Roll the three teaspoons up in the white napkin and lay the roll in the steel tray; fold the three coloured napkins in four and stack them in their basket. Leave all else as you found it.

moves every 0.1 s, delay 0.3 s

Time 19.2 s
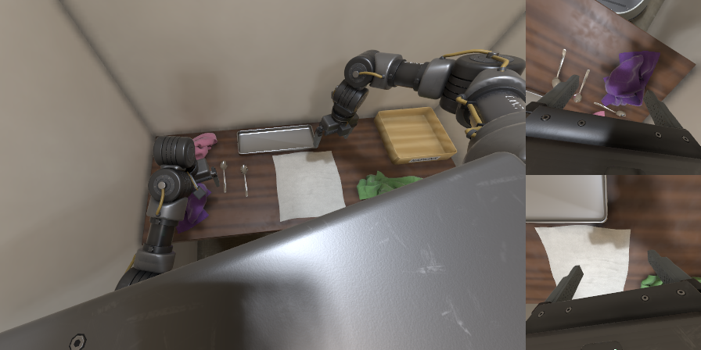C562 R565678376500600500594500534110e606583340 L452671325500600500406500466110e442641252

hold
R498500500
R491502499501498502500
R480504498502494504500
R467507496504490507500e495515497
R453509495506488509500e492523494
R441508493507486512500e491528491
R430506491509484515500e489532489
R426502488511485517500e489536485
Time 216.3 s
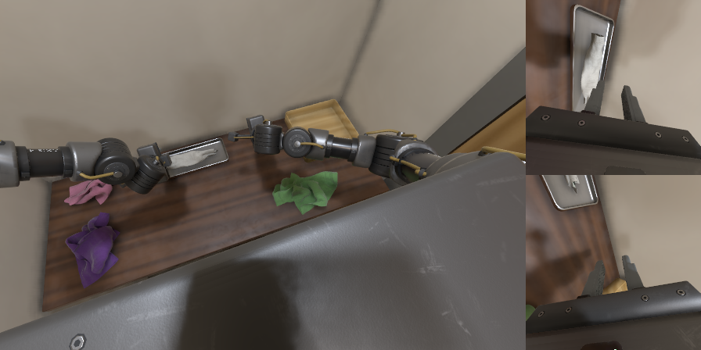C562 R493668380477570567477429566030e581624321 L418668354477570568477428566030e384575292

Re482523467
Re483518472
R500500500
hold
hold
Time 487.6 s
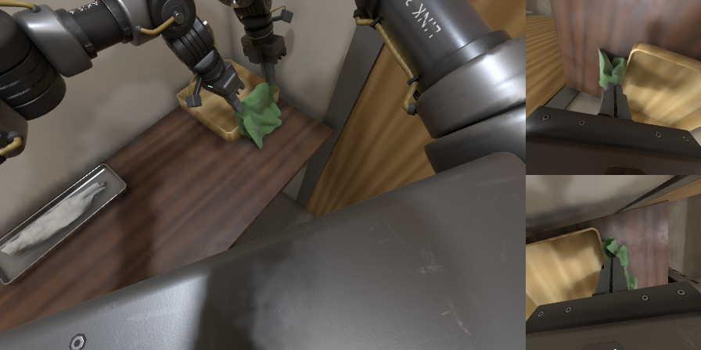C562 R507625391521597492574479436002e528532348 L485625366534594508426521564002e424551312

R485512512505500505500 L485513512503499505500
R486512512505500506500 L486512512504500506500
R487514512505500506500 L486513511505500507500
R487513513505500506500 L487513512505500507500
R485513512505500506500 L486513512505500507500
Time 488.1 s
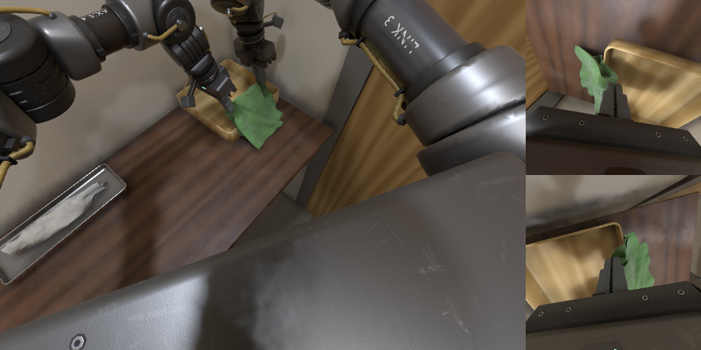C562 R501631397515599498575488435002e525539349 L478631371527595512425513564002e427553312

R485513512505500507500 L486513512505500506500
R486513512505500507500 L485512512505500506500
R486511513505500506500 L485512512504500506500
R485511513505500506500 L485511513504500507500
R484511513506500506500 L485511513505500507500e509501502
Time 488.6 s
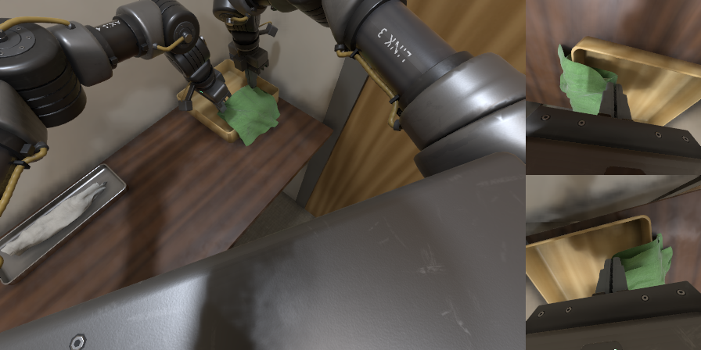C562 R493638403504600506576501435002e526546350 L471638377516597520424499565002e429556313

R484510513506500507500 L484510513506500507500e506502502
R484509513506500507500 L484509513506500507500
R484508514506500507500 L484509513505500508500
R483509514506500507500 L484508514505500508500
R484508515506500507500 L484507515506499507500
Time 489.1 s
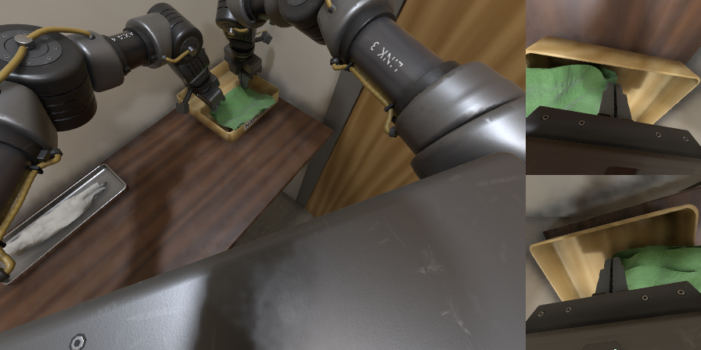C562 R485644410493599515575516435002e525553349 L463644384505596529425484565002e433558313

R484507515506500507500 L484507514506499507500
R483506514506500507500 L483507513506500507500
R483506513507500507500 L483506514505500507500
R486505511505500506500 L486504512504500506500
R490503509504500504500 L491503508503500504500
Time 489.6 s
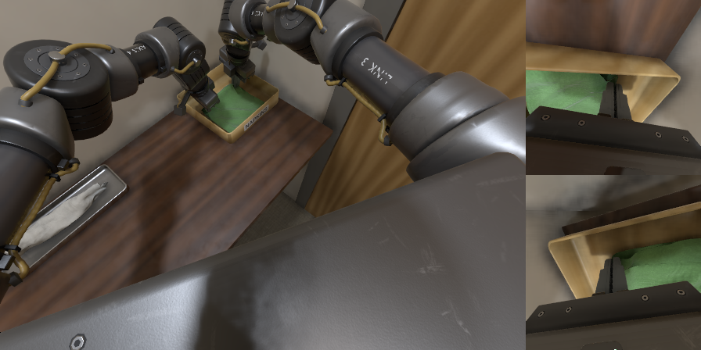C562 R477648417481595525572531438002e523561348 L455649391492592537428469562002e437563313

L495501504502500503500
R498500502
hold
hold
hold
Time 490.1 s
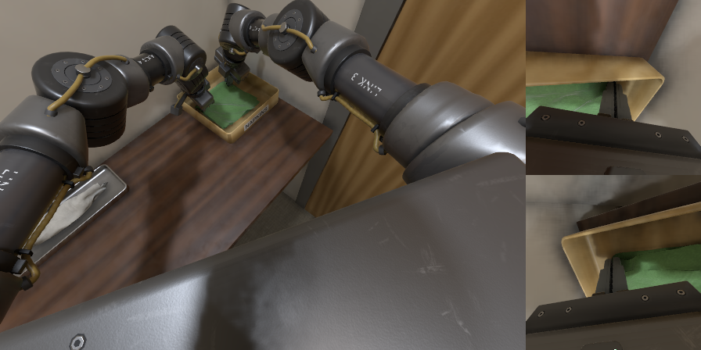C562 R472650422475591532569540440002e521566346 L450650396485589542431460560002e440565312

hold
R500500500500500500512 L500500500500500500512
hold
hold
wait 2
L500500500
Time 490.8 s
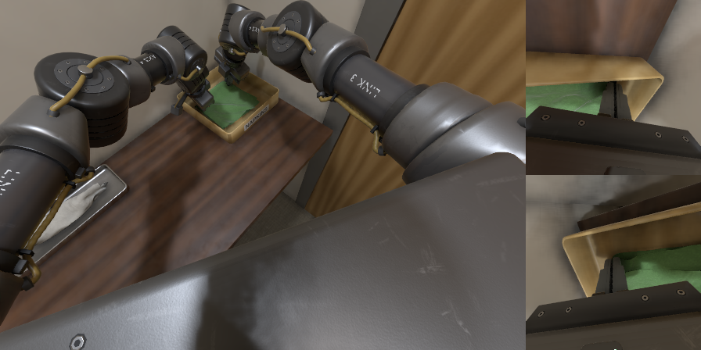C562 R472650422475591531569540440013e521567346 L450650396485589542431460560009e441566312

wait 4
R499496500 L499496500
R498491500 L498491501500500499500
R498484501499499500500 L498484501
R499480500 L499480500500500498500
R500478499498500499500 L500478499499500498500
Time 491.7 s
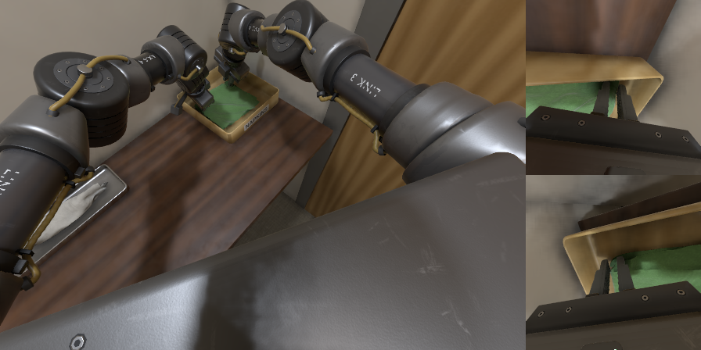C563 R472649422475591532569540440014e521565346 L449649396486589542431460560014e440564312

R502479497498500498500 L501479498498500497500
R504479496498500497500 L504480496498500497500
R506479495498500497500 L504479495498500497500
R507480493498500498500 L507480493
R508481492498500498500 L508481492499500498500
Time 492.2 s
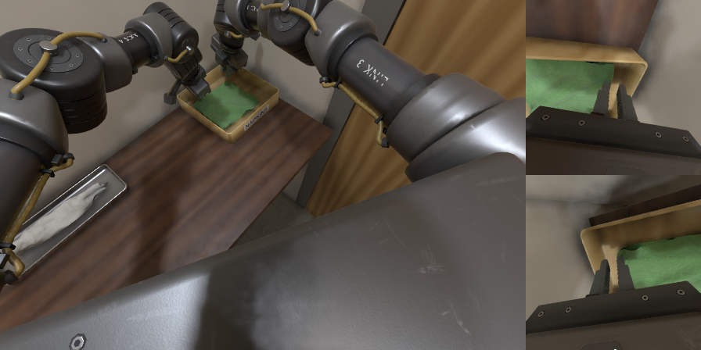C562 R472638421477593529571536440014e521556348 L450639395489591541429464561014e435557313

R509481491498500498500 L509482491498500497500
R509483490498500498500 L509483491498500497500
R508487492498500498500 L508487491499500498500
R507491494 L506491493499500499500
R504495496499500499500 L503495496
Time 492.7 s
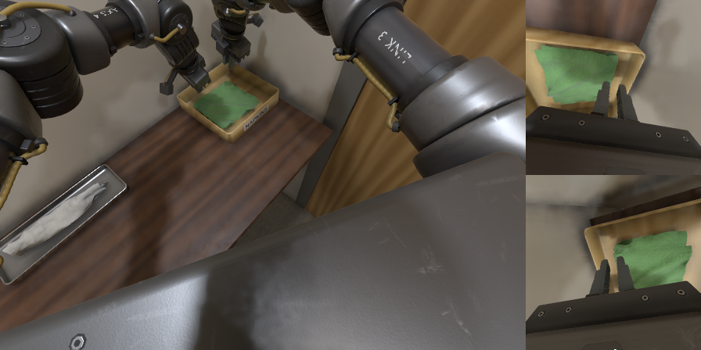C562 R476629417480595526572532438014e527544350 L454629391493592538428469562014e430549313

L502498499
hold
hold
hold
R501497496499504500516 L499498496500504500516
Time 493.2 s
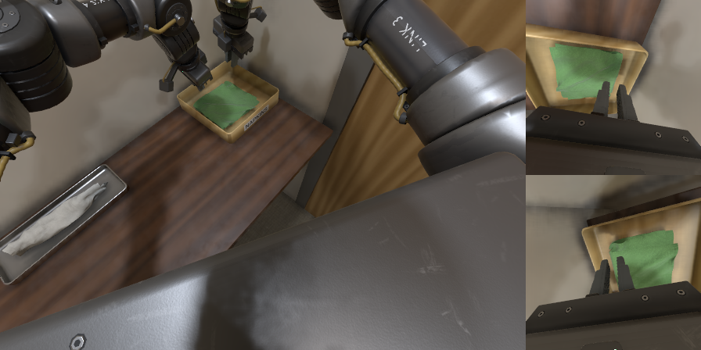C562 R478626416482595524572530438014e529541350 L455626390494593537427470562014e429547313

R503493492499508500500 L497494490499507501500
R505488487498513500500e512490502 L494489484498511502500
R506486483498516501500e513487502 L492487479498515502500
R506485481497518501500 L492487478497517503500e472481491
R506485481497518501500 L492486478497517503500
R506486481497518500500 L492488478497516503500
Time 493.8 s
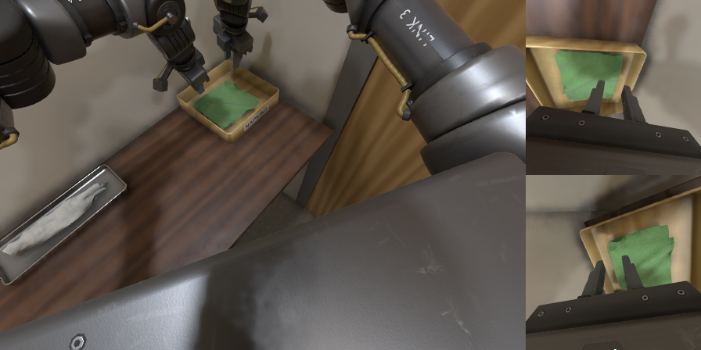C562 R479623412484596525563529428030e533536351 L454623385497593536436470571030e421543311

R507488482497518500500 L492490478497516502500
R505489481497518501500 L492490480497517503500
R504490481497518501500 L491492481497517503500
R504492481497518501500 L491493481497517503500
R504493482496518501500 L490495481497516503500
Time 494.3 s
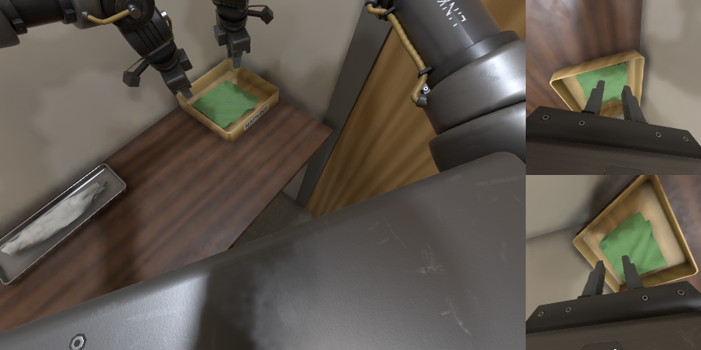C562 R482615402491597524537526411030e537529351 L450617374503595532461471587030e409534306

R503494481496519500500 L490495482497516503500
R502494481497519500500 L491496482497517503500
R502494481497518500500 L490496482497517503500
R503494481497518501500 L491496482497516503500e489488491
R503494481497518501500e500490497 L491495482497516503500
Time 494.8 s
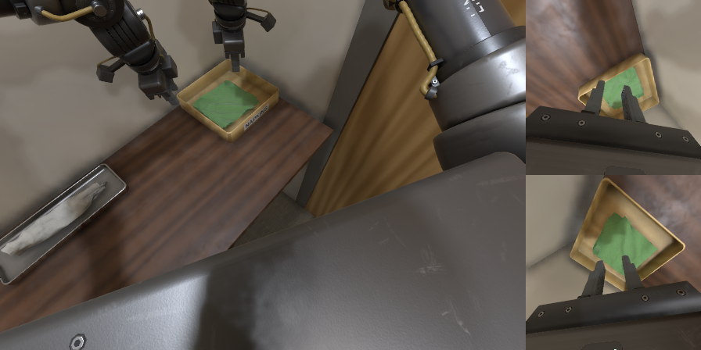C562 R484612393497598521505521402030e538527350 L445613364506596527490474596030e401529302

R503495481497518501500e498486495 L491496482497517503500
R502495481497518501500e497486495 L490496483497517503500
R501495480497518500500e499490496 L489497483497516503500
R501495481497518500500e499493497 L490497483497516503500
R501495481497518501500e499493497 L491497483497516503500
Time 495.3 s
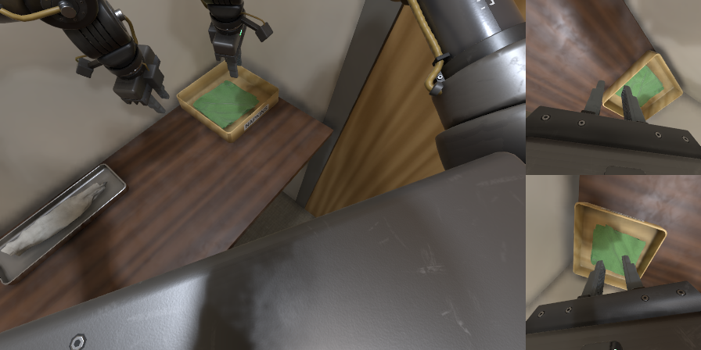C562 R485609383501599516473516405030e538522349 L440611355508598520521479596030e395524298

R501496481497518501500e500492497 L491497484497517503500
R501496481497518501500e500492497 L490497484497517503500
R500496481497518501500e498491496 L490497484497516502500
R500496481497519501500e499493497 L490498484497516503500
R499497480497518501500e500494498 L489498485497516503500
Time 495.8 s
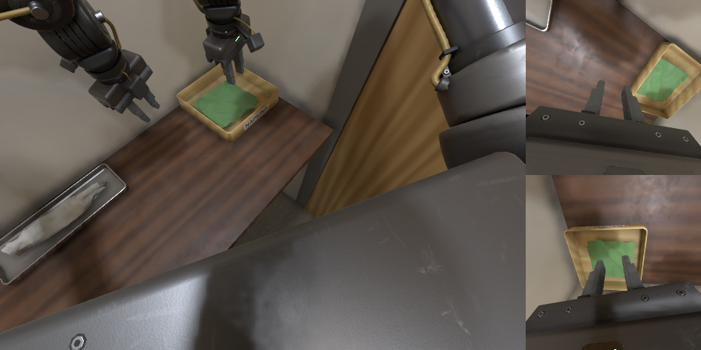C562 R486607373504599510444511418030e538518347 L435610347507599513549485586030e391520294

R499497481497518501500e500494498 L490498485497517503500
R499498481497518501500e501496498 L490498485497517503500
R499498480496519500500 L489499485497517503500
R498499480496519500500 L489499486497516503500
R498499482497518501500 L490499487497516503500
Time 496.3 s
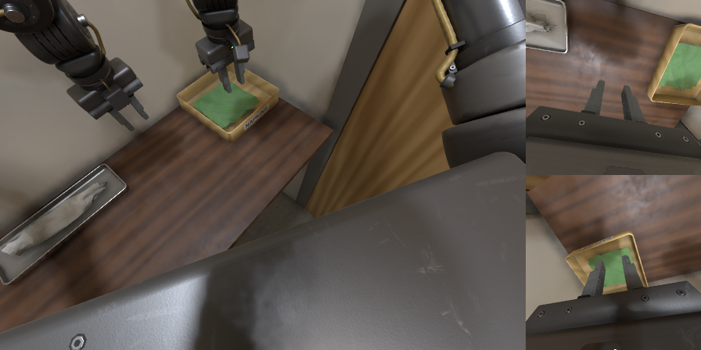C562 R485605363505600504420506440030e538515346 L430609339505600506572492569030e389517290

R498500485498514501500 L492500489498513502500
R499499489498510501500e501498500 L494499492498509502500
R499499494499506500500e499496498 L497499496499505501500
Re499497499
R500501500
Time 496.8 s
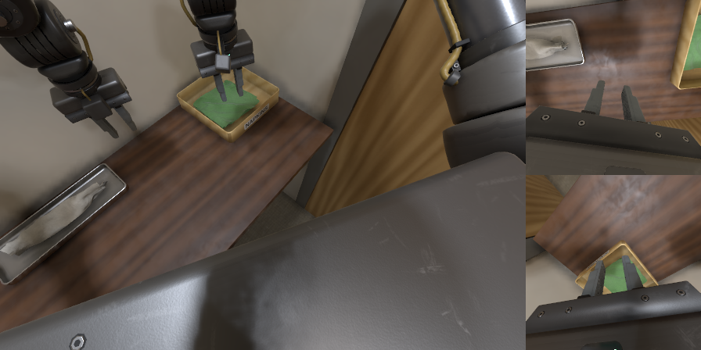C562 R484604355504600498406503465030e540515347 L425608332501600501588498547030e387514288

hold
hold
L500500500
hold
B500500505
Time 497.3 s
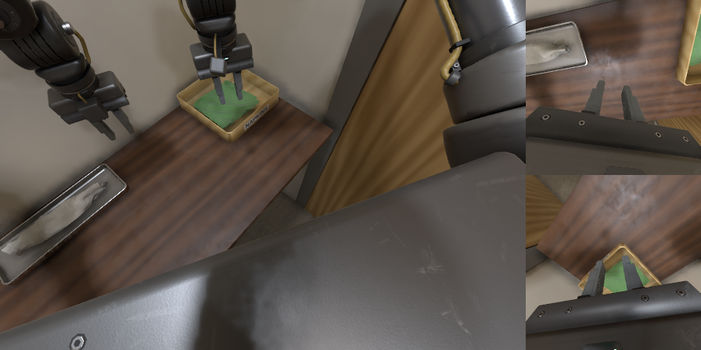C562 R484605354504600497405503469030e540515347 L424609332501600500589499545030e387514288

B500500514
B500500526
R498499499 L498500499 B500500536
B500500546
B500500553
R499500499 B500500562
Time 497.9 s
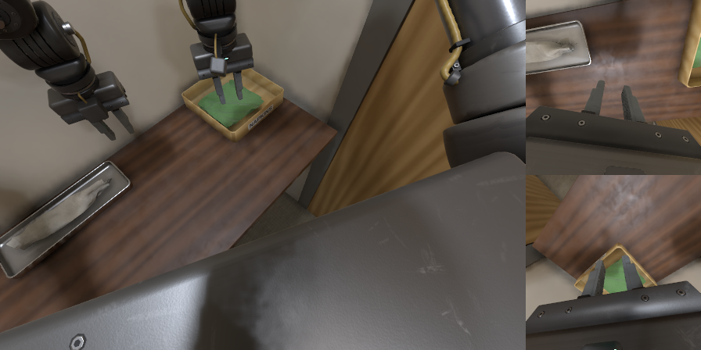C563 R484605354504600497405502469030e537515347 L424609332500600500589500545030e386514286

R500500499500499500500 L500500499 B500500569
R499500499 B500500575
B500500579
L499499499 B500500582
B500500584
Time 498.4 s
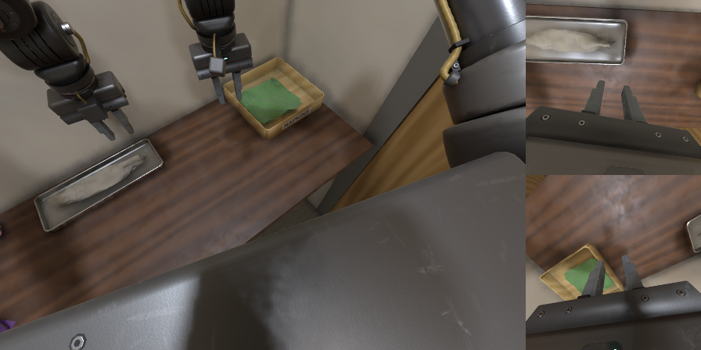C563 R484605353504600497405503468030e535515347 L424609332501600500589500545030e385514284

B500500585
L500500499 B500500583
B500500581
B500500579
B500500573
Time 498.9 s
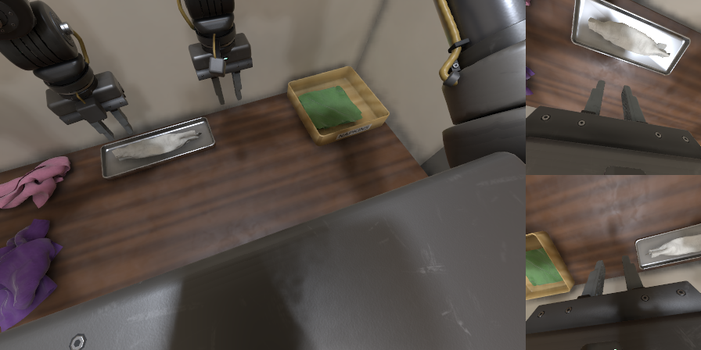C562 R484605353504600497405503468030e536515347 L424609332501600500589499545030e385514284

B499500567
B499500559
L502499500 B500500551
R502500500 B500500543
B500500533
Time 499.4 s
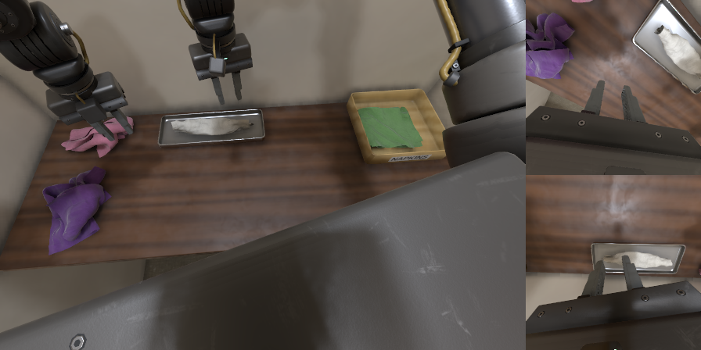C562 R484605353504600497405503468030e537515347 L424609332501600500589499545030e386514285

L501500501 B500500522
R502499500 B500500511
R502500501500501500500 L502500501
R502500501
R501500500
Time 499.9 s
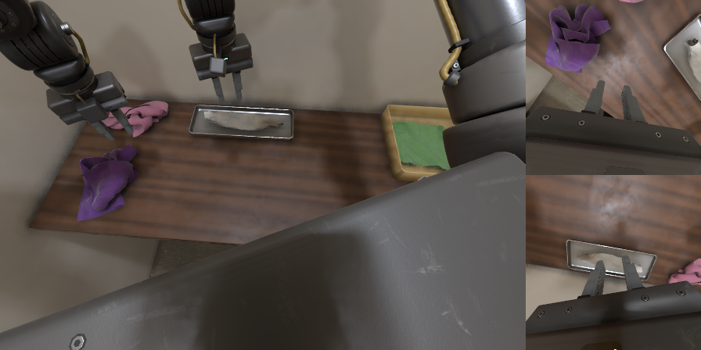C562 R484605354504600497405503468030e539515347 L424609332501600500589499545030e387514288

hold
hold
L498500501500504499497
L496500503500508499497
L493502506500512498500
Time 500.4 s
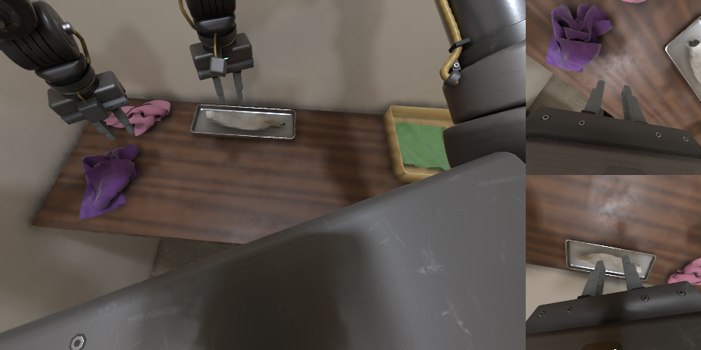C562 R484605354504600497405503469030e540515347 L424609332501600500589499545030e387514288

L490504508500515497500
L489507509499518497500
L489508509499518497500
L489510509500518497500
L490511510500518497500
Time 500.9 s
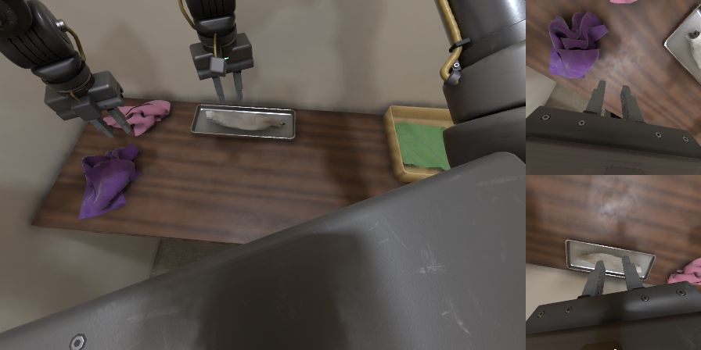C562 R484604354504600497405503469030e539515347 L421610335504600499596496527027e386516288

L489513510500518497500
L489514510500518497500
L489515510500517497500e500516507
L489516510500517497500e501517508
L489517510500518497500e503518509
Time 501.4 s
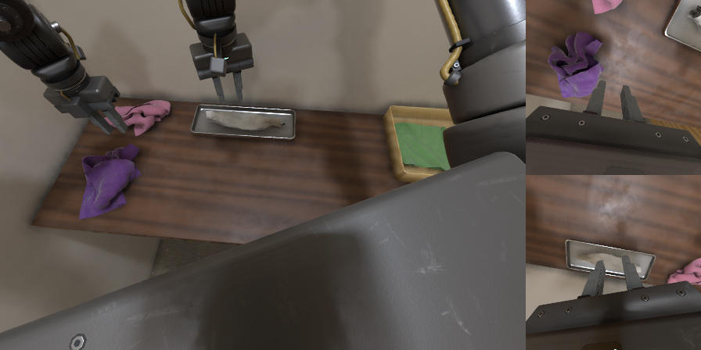C562 R484604354504600497405503469030e539515347 L415616340509600496599491495027e386520290

L489517510500518498500e504520510
L489521510499518498500e504527511
L489524511500518497500e507526512
L489530511500518497500e511530514
L488531511500517497500e514529514
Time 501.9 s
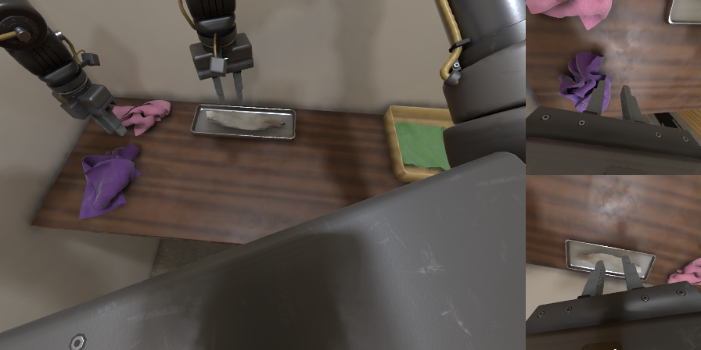C562 R484604354504600497405503469030e540515347 L410624345512599492593486465027e388531295

L491528509500514498500e513528512
L493520507500511499500e511523509
L497511504
hold
hold
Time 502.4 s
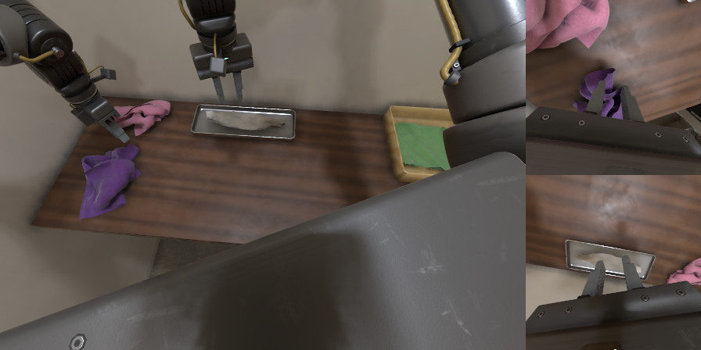C563 R484605354504600497405503469030e540515346 L404639350514598487578481441027e394545301

hold
hold
L500503499
L501507499
L502511498
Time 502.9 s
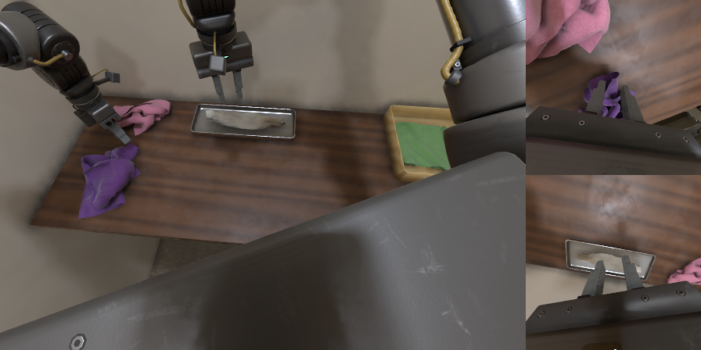C562 R484604354504600497405503469030e540515347 L404640351514598487576481438027e394545302

L502514498
L503516497
L503515497
L502512497
L501509498
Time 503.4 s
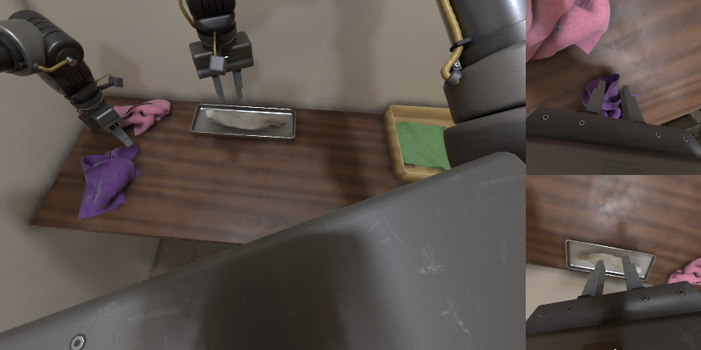C562 R484604354504600497405503469030e540515346 L404644350514598487576481438027e394549302

L501505499
hold
hold
L500500500500500500493
hold
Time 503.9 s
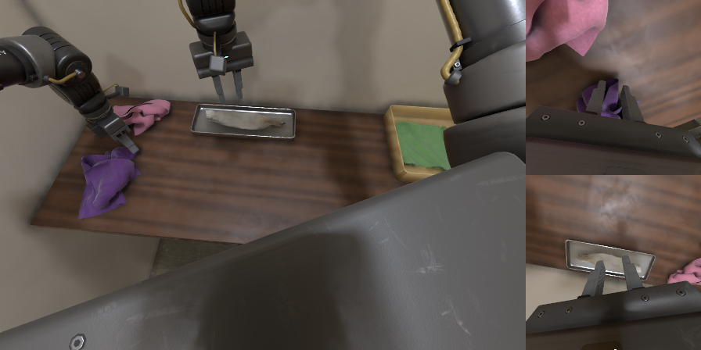C562 R484604354504600497405503469030e540515346 L405649349514598487576481438027e394551302

hold
L500499500500500500493
hold
L500500499500500500495
L500500499
L500500500500500500497
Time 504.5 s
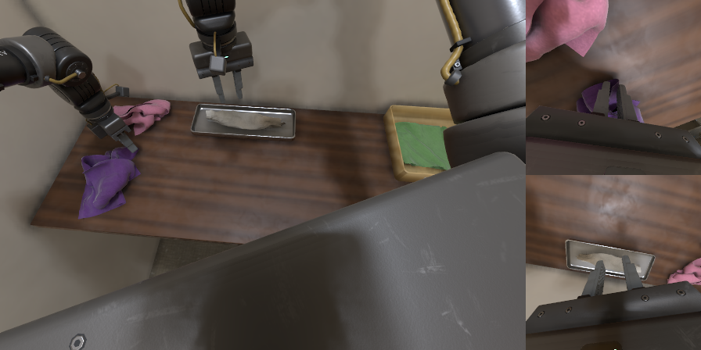C562 R484604354504600497405503469030e540515346 L405649349514598487576481438013e394551302

hold
hold
hold
hold
hold
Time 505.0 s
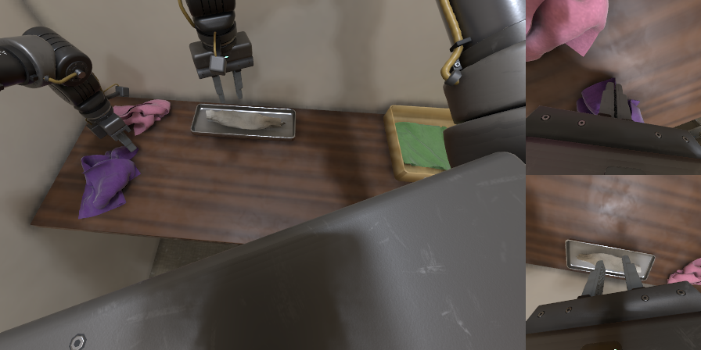C562 R484604354504600497405503469030e540515346 L405649349514598487576481438002e394551302

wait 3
R500499500e500498501 L500498500e499499500
R500495500e500494501 L500495500e499495500
R500490500e500489501 L500490500e500490500
R500485499e500485500 L500485499e500485500
R500479499e500480500 L500479499e499480500
R500474499e500476499 L500475499e499475499
R500472500e501474499 L500472500e499473499
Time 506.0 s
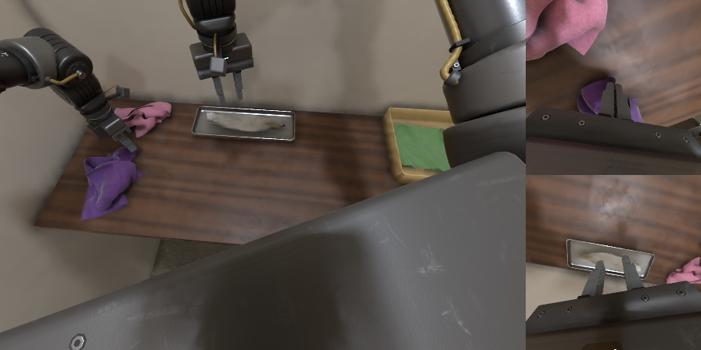C562 R484605354504600497405503469030e540515346 L405650349514598487576481438002e394552302

R501475500e501476499 L500475500e499476500
R501478500e500478500 L500477500e500478500
R500479500e500479500 L500479500e500479500
R500479500e500479500 L500479500e500479500
R500481500e500481500 L501481499e500481500
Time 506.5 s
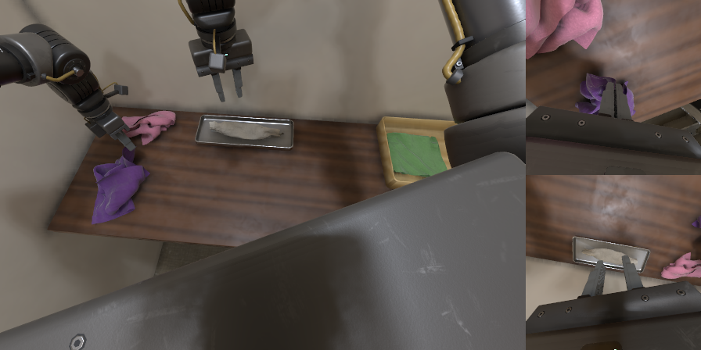C562 R484603354504600497405503469030e540514346 L405648349514598487576481438002e394551302

R500481500e500481500 L501481499e500481500
R500480500e500481500 L500480500e500481500
R500480500e500481500 L500480500e500481500
R500480500e500480500 L500481500e500481500
R500481499e500480500 L500481500e500480500
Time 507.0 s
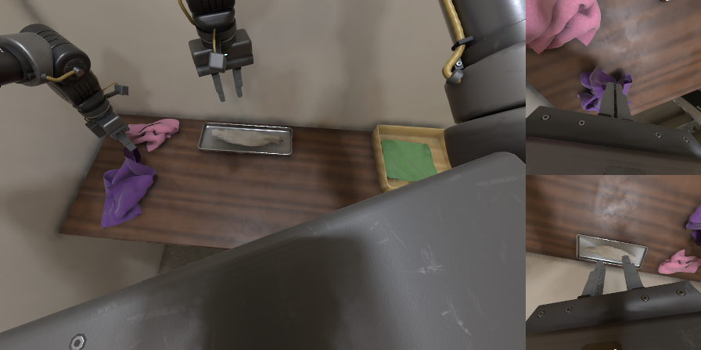C562 R484603354504600497405503469030e540514346 L405648349514598487576481438002e394551302

R500481499e500481500 L500481500e500481500
R501482500e500482500 L500481500e500481500
R500481500e500482500 L500481500e500482500
R500482500e500482501 L500482500e500482500
R500480500e500480501 L500480500e500480500
